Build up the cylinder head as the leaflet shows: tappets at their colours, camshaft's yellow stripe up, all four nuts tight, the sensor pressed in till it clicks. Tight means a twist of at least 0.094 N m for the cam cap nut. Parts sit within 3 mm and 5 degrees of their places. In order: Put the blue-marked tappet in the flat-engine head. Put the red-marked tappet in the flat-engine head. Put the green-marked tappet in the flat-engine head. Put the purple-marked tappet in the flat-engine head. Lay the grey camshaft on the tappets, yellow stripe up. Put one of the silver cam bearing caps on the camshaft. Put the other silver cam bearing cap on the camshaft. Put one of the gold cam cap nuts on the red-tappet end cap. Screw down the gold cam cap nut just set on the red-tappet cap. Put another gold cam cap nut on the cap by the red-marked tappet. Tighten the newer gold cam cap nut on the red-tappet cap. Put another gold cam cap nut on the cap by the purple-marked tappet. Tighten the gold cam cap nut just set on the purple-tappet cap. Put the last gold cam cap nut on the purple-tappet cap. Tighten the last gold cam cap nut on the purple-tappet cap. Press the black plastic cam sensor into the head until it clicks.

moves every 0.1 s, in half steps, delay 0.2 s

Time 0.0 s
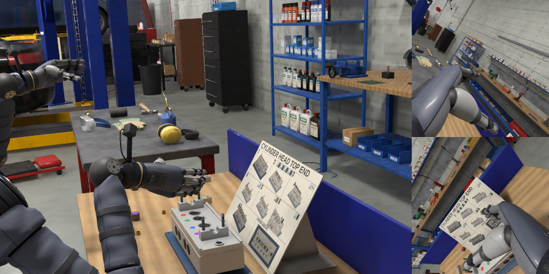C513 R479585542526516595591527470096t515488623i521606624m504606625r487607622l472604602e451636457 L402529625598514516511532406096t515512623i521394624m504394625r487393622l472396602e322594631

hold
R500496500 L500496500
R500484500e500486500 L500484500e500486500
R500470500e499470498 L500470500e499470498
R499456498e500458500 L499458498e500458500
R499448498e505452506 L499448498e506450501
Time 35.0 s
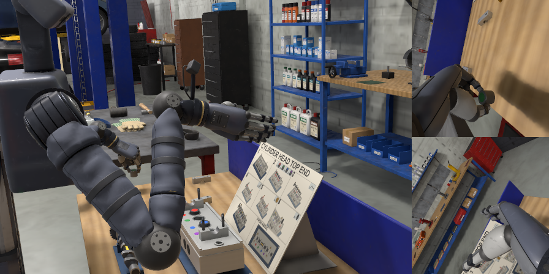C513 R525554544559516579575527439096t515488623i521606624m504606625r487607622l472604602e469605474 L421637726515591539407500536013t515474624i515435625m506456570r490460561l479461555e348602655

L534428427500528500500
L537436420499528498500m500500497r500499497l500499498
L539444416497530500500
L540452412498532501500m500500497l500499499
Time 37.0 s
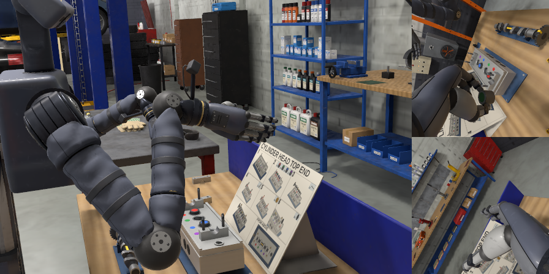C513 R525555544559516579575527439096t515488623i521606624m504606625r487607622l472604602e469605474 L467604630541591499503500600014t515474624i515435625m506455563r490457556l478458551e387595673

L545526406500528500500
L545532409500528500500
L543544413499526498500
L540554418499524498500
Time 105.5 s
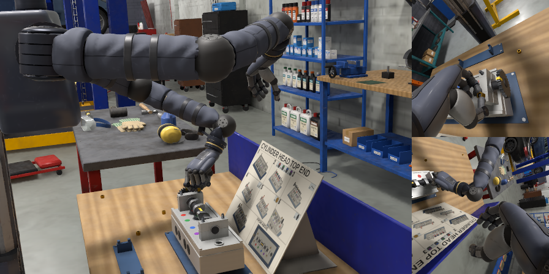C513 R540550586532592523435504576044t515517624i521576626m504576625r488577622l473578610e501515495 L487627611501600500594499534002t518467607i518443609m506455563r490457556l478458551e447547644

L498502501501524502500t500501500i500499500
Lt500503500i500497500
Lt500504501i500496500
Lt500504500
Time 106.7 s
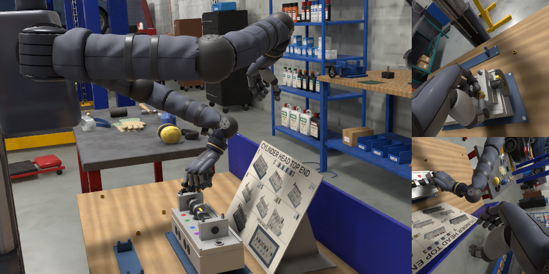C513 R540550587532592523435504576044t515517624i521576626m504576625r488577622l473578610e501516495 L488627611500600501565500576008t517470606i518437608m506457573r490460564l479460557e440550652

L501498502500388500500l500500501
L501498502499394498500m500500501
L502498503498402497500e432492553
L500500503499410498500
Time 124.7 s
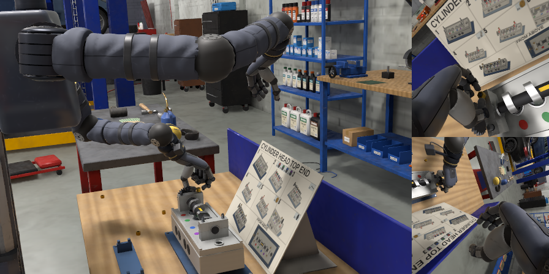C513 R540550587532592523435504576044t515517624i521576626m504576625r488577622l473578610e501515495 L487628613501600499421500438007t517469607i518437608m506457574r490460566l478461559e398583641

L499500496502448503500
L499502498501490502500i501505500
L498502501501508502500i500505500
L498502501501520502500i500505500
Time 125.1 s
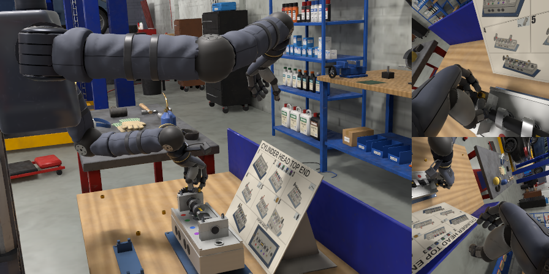C513 R540550586532592523435504576044t515517624i521576626m504576625r488577622l473578610e501515495 L487628613501600500453500412005t517469607i519441608m506457574r490460566l478461559e403587629

L500500500500554500500i500501500
L502500499500588500500t501496498i501503498m500500499r500500499e469472593
L502500499498602501500t501492496i502506495m500500497r500500497l501500497
L502500499498604501500t501490495i502509494
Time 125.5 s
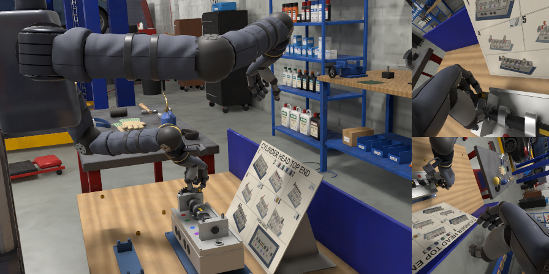C513 R540550586532592523435504576044t515517624i521576626m504576625r488577622l473578610e501515495 L487628613500600500424500436004t518469607i519443609m506457574r490460566l478461559e399584639

L502500499498604501500t500492496m500500497r500500497e496434602
L500500497497604500500t500491496i501510494m500500497r500500497l501499498
L500500497497602500500m500500497l501499498
L499500496498598501500t501492496m500500497r500500497l500500498
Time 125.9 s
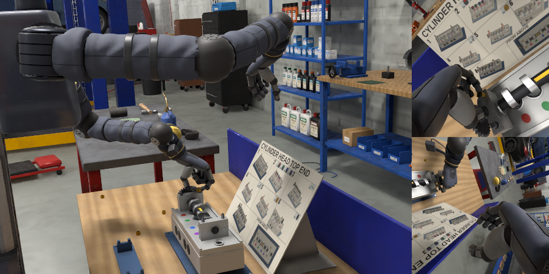C513 R540550587532592523435504576044t515517624i521576626m504576625r488577622l473578610e501515495 L488628613499600500400499506001t517466606i519443608m506456570r490460562l479461556e398571660

L499500498498588501500i502511495m500500497r500500497l500500498
L499500498497582500500
L497500500500578500500m500500497r500499498l500499498e552452515
L497500500500576500500
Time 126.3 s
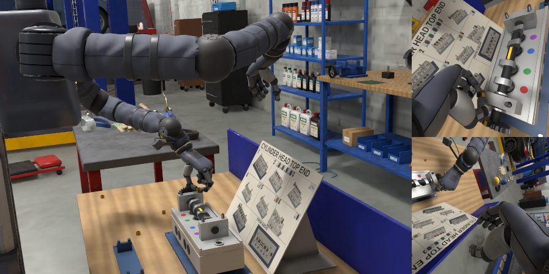C513 R540551587532592523435504576044t515517624i521576626m504576625r488577622l473578610e501515494 L488628613499600500421499561001t518466606i518443608m506456567r490460559l479460554e407557670

L497500500498580501500
L497500500498588501500i502511493m500499498r499499499l500499499
L496500498500596500500
L496500498500602500500
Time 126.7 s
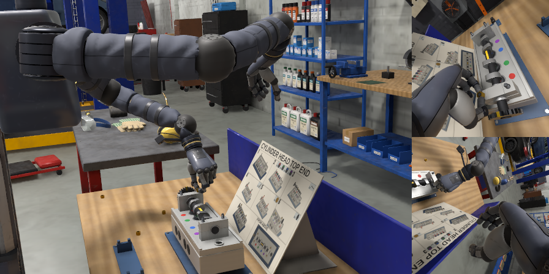C513 R540550586532592523435504576044t515517624i521576626m504576625r488577622l473578610e500515494 L489628612500600500467500594001t518466606i518443609m506456565r490459558l479459552e418553667

L496500498500606503500m500499499r500499499l500500499
L494500499500604503500
L494500499500604500500e576482435
L493500501500604500500
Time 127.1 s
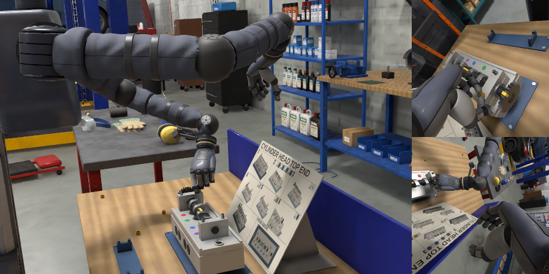C513 R540550586532592523435504576044t515517624i521576626m504576625r488577622l473578610e501515495 L488628611500600500541500591002t517466606i518443609m506455563r490458557l478458551e435553655

L494500502500604500500e560476437
L494500502500604500500
L495500504502594499500t501494498i502508496r500499500
L497500502500562500500t500498499i500502499
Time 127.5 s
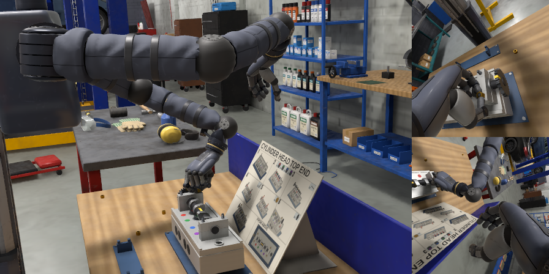C513 R540550586532592523435504576044t515517624i521576626m504576625r488577622l473578610e501515495 L488628611500600500593500537002t517466606i518443608m506455562r490458556l478458551e447548642

L497500502500528500500t500501500i500499500r500501500
L498500504500508500500t500503500i499497500r500501500
Lt500504500i499496500
Lt500504501
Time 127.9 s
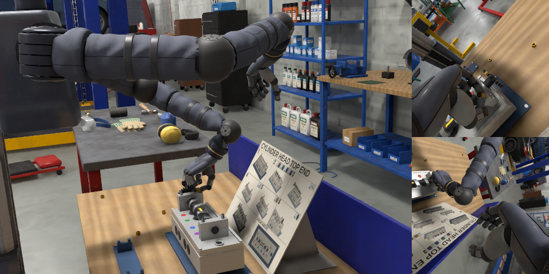C513 R540550586532592523435504576044t515517624i521576626m504576625r488577622l473578610e501515495 L487628611500600500600500499004t517467607i518442609m506455562r490458556l478459551e449547639

Lt500502500
Lt501499499i500498499m500501505r500500503l500501504
Lm500502507r500501504l500501503
L502500496m500501508r500501508l501502506
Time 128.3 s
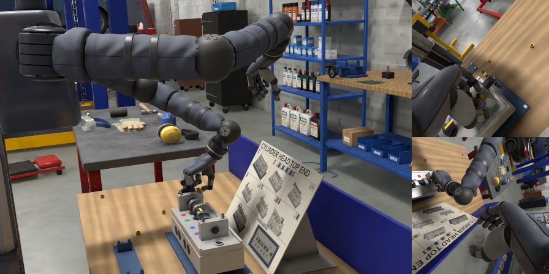C513 R540550587532592523435504576044t515517624i521576626m504576625r488577622l473578610e501515495 L487628612500600500600500499009t517471607i518438608m506455563r490459557l478459551e449547639

Lt500499500m500501507l501500503
Lm500500505l500500503
Lm500500502r500500502l500500502
Lm500500501
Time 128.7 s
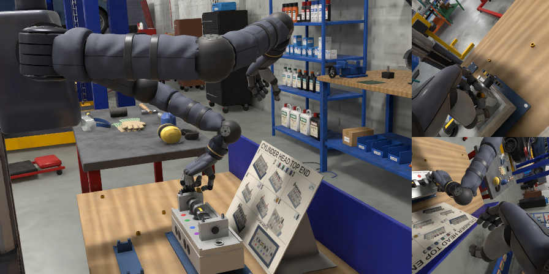C513 R540550587532592523435504576044t515517624i521576626m504576625r488577622l473578610e501515495 L487628611500600500600500499007t518469606i518437608m506457573r490460564l478460557e450547638

Lm500500501r500500501
L500500500500472500500l501500501
L502500499500428500500e482504529
L503500500500400500500
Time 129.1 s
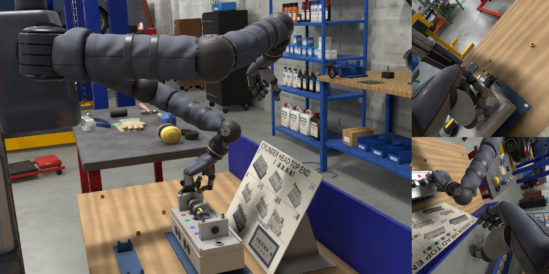C513 R540550586532592523435504576044t515517624i521576626m504576625r488577622l473578610e501515495 L487628611500600500600500507007t518469606i518437608m506457574r490460566l478460558e449548639

L504500502500390500500l500501501
L501500502500388500500
L500500503499388498500e428512580
L500500503499390498500
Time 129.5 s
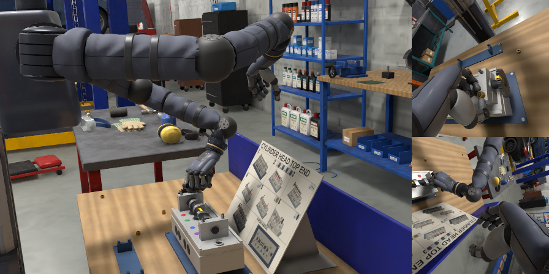C513 R540550587532592523435504576044t515517624i521576626m504576625r488577622l473578610e501516495 L488628611500600501559500581007t518469606i518437608m506457574r490460566l479461560e440551651

L501498502499390498500
L501498502499394498500
L500500503499402498500e430496553
L500500503499410498500
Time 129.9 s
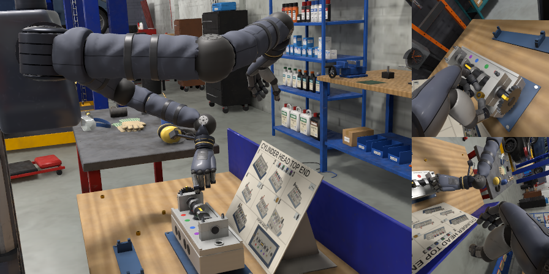C513 R540550587532592523435504576044t515517624i521576626m504576625r488577622l473578610e501515495 L488628612499600501493499600007t518469606i518437608m506457574r490460566l479461560e423553665

L498500501499420498500e450500527
L497500500499426498500
L497500500500428500500
L499498498500430500500
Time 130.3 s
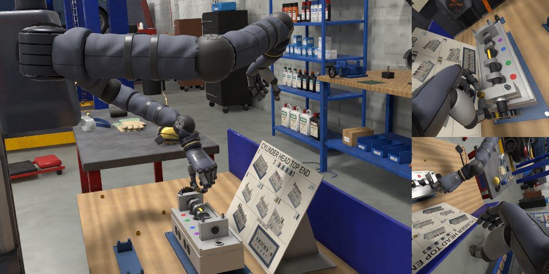C513 R540550587532592523435504576044t515517624i521576626m504576625r488577622l473578610e501515495 L488628612499600500432499573007t518469606i518437608m506457574r490460566l479461560e412552672

L499500498500428500500
L499502498502416499500
L498500501502404499500
L500498503502396499500
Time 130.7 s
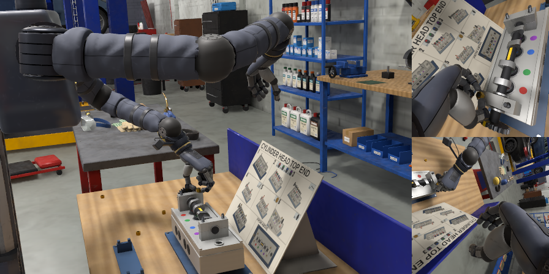C513 R540550587532592523435504576044t515517624i521576626m504576625r488577622l473578610e501515495 L488628612499600500406499533007t518469606i518437608m506457574r490460566l479461560e404561668

L498500501502392499500
L497502500503390500500
L497500500503388500500
L496500498501388502500e536550388
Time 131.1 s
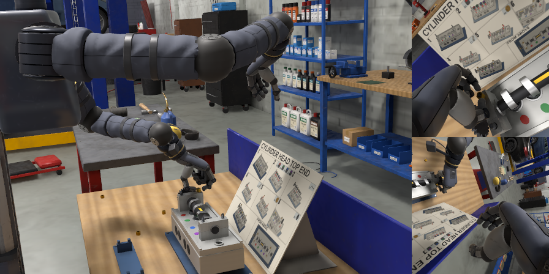C513 R540550587532592523435504576044t515517624i521576626m504576625r488577622l473578610e501515495 L488628613500600499415500448007t518469606i518437608m506457574r490460566l479461560e400577651

L495502497501392502500i500502500
L498502497502428503500i500505500
L498502497502476503500
L498500501501504502500i501505500
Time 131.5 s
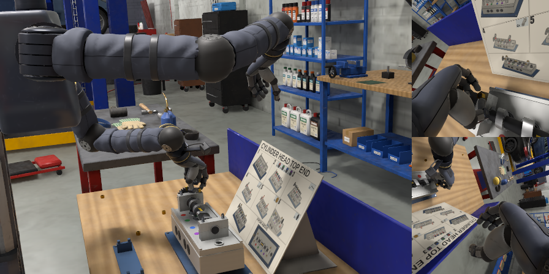C513 R540550586532592523435504576044t515517624i521576626m504576625r488577622l473578610e501515495 L487628613500600499461500408006t518469606i518440608m506457574r490460566l479461560e406585631

L498500501500514500500i501505500
L500500500500544500500i501505500
L502500499501580502500t500499499i500501499e473474582
L502500499501600502500t500495498i500504497m500500498r500500499l500499499
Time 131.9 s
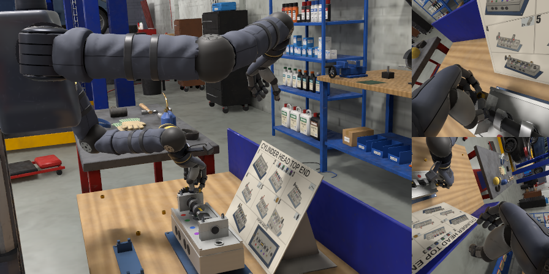C513 R540550587532592523435504576044t515517624i521576626m504576625r488577622l473578610e501515495 L487628613501600500447500415004t518469606i519443609m506457574r490460566l479461560e405584634

L502502499498604501500t500491497i501507495m500500497r500500497l501500497
L502500499497604500500t501491496i502508495m500500497e484440599
L502500499497604500500t501491496i502510495m500500497r500500497l501499497
L500500497498604501500m500500497r500500497l501500497
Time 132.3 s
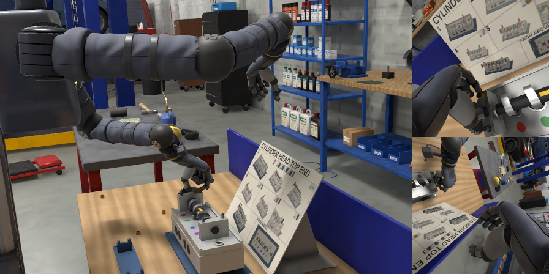C513 R540550587532592523435504576044t515517624i521576626m504576625r488577622l473578610e501515495 L488628613500600500403500474002t518467606i519443608m507457572r490460564l479461557e400574655

L502500496498604501500m500500497
L500502497497594500500i502510495m500500497r500500497l500500498
L500500497497580500500
L500500497500572500500m500500497r500499497l500500498
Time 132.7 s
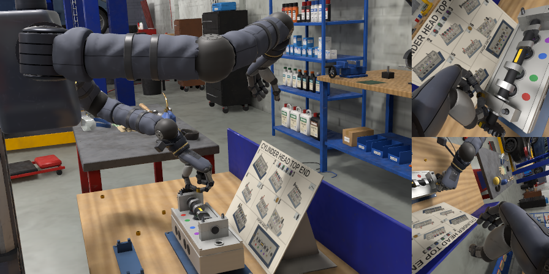C513 R540550587532592523435504576044t515517624i521576626m504576625r488577622l473578610e501515494 L488628612499600500411499546002t518466606i519443608m507457568r490460561l479461554e405559670

L500500497500570500500e553454509
L499502498500570500500m500500497r500499498l500499498
L499500498498574501500
L499500498498584501500m500499498r499499498
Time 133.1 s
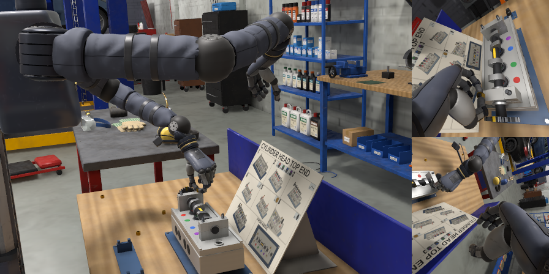C513 R540550586532592523435504576044t515517624i521576626m504576625r488577622l473578610e501516494 L488628612500600501452499588001t518466606i520443608m507457564r491459558l479460552e416549672

L498500497500594500500
L498500497500600500500m500499499r499499499l500499499
L498502497500604500500e579496438
L498502497500604500500
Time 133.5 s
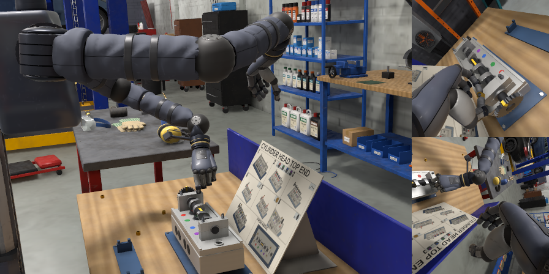C513 R540550587532592523435504576044t515517624i521576626m504576625r488577622l473578610e501516495 L488628611500600500520500598002t518466606i520443608m507455563r490458556l478459551e427551663

L498500497500588500500t501496498i500506497
L499500498500552500500t500499500i500501500
L499500498500522500500t500501500i500499500
L498500501502506499500t499503500i500497500
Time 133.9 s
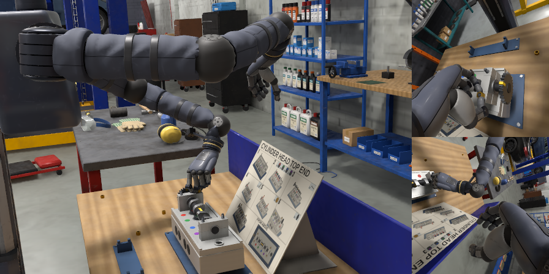C513 R540550586532592523435504576044t515517624i521576626m504576625r488577622l473578610e501516495 L488628611500600499566501575002t518467607i520442609m507455563r490458556l478459551e440550652

Lt499504500i500496500
hold
Lt500501500i499496500m500501502r500501502l500501501
Lt501499500m500501506r500501504l500501503
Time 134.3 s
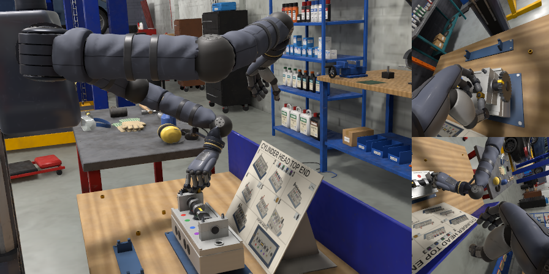C513 R540550587532592523435504576044t515517624i521576626m504576625r488577622l473578610e501516495 L488628611500600500567500574008t517470607i520439609m507455563r490458556l478459551e440550652

L500500500t500499500i498499499m500500507l501503504
L498500501t500499500m500500506r500501507l501501505
Lm500500506
Ll501500503
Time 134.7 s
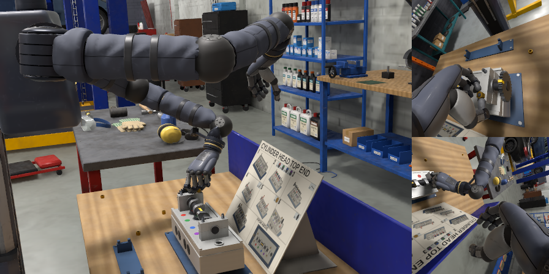C513 R540550586532592523435504576044t515517624i521576626m504576625r488577622l473578610e501516495 L488628611500600500567500575008t517470607i518437608m507456570r490459561l479461555e440550652

Lr500500502l500500502
Ll500500502
L501500502500496500500r500500501
L501500502500462500500
L501500502500422500500e448504554
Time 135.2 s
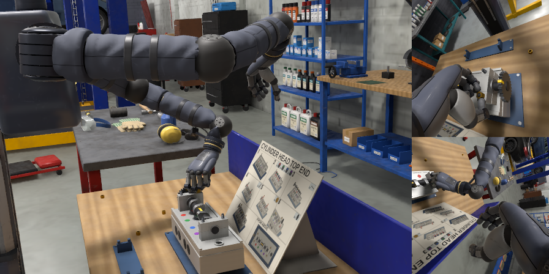C513 R540550586532592523435504576044t515517624i521576626m504576625r488577622l473578610e501516495 L488628611500600500566500575007t517469607i518437608m507456574r490460565l478461559e440550652

L500500503500402500500
L500500503500398500500
L500500503499398498500e425498559
L501498502499400498500
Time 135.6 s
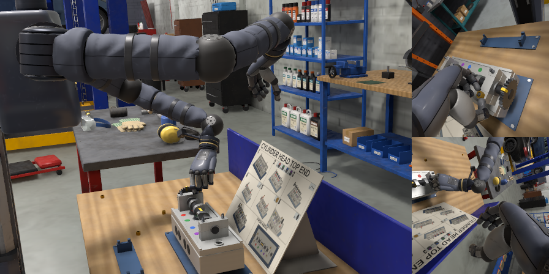C513 R540550587532592523435504576044t515517624i521576626m504576625r488577622l473578610e501515495 L488628612499600501517499599007t517469607i518437608m507456574r490460566l478461559e427551664

L500498500499408498500
L499500498499418498500e451500526
L499500498499424498500e443530509
L499498498499426498500e434556491
